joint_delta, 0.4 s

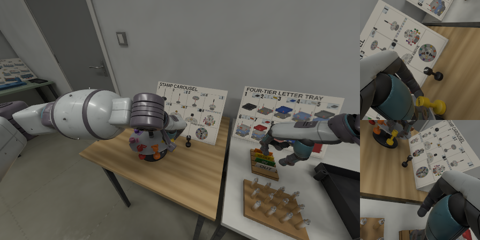R joints 125 66 -82 128 87 -59 2, 621 -162 168, 10 -5 -99, 50 87 1, 16, tips 21 33 153, 23 83 154, 9 55 93. L joints 109 64 -72 142 46 -89 47, 600 218 125, 14 31 -94, -94 35 -3, 7, tips 21 -39 153, 24 -77 155, 9 -56 79. Torso joints 292. Base. Head 22 35. Camera 256 34 499, 76 31 -57, 38 -92 0

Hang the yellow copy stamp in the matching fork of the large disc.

Rt500500500i500500500m500500499 L490530506501501526485493t503477492i504524491m500500500 B500500500
